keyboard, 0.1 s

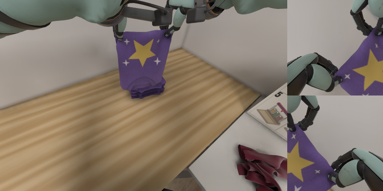R 71 124 340, -18 93 33, -43 -37 82, 1, tips 14 35 103, 18 49 105, 3 49 105. L -58 124 296, -7 93 37, 15 37 -92, 0, tips 14 -36 102, 17 -50 105, 4 -48 105. Base. Head -8 33. Camera 426, 3 78 63, 100 -4 0

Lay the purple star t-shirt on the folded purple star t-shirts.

R> d6 f3 s1 x1 L> d6 f3 s2
